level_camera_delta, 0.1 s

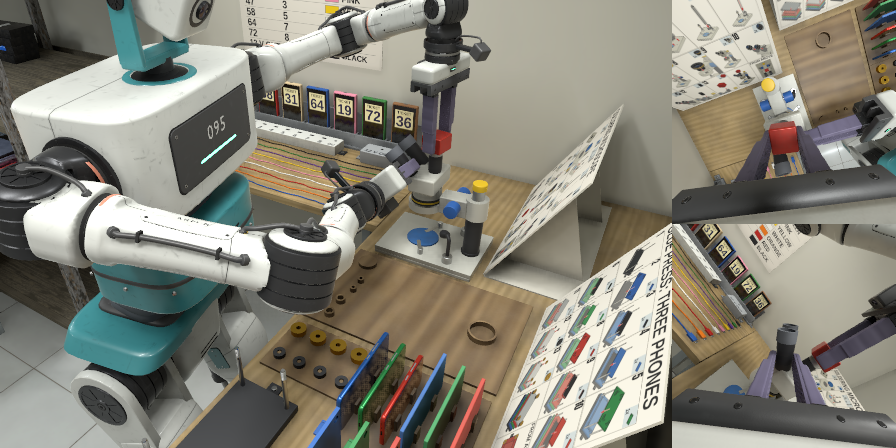R 136 507 959, 50 13 85, 64 -72 -26, 30. L 195 448 966, 3 100 -1, -68 1 -73, 43. Base. Camera 1503, -1 55 83, 100 2 0

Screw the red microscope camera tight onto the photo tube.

R500499500500500500487 L500500500500500500527 B500500500
